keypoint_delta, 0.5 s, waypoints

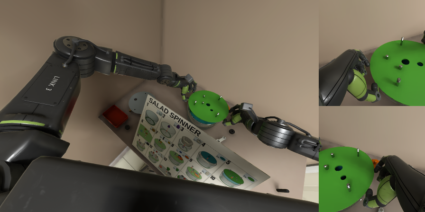R 314 491 270, -38 87 31, 63 0 78, 29, tips 16 16 107, 16 77 108, 6 44 74, -10 40 66, -22 39 60. L 168 490 389, 37 88 -29, -63 1 -77, 29, tips 16 -16 107, 16 -77 107, 6 -44 74, -10 -40 66, -22 -39 60. Base. Head 9 56. Camera 609, 0 83 56, 100 0 0

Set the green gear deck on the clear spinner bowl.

R493515493508500513502495506t503500499i500499500m500500500r500500500l500500500 L497512490506503512501499505t500500500i500501500m500500500r500500500l501500499 B500500500
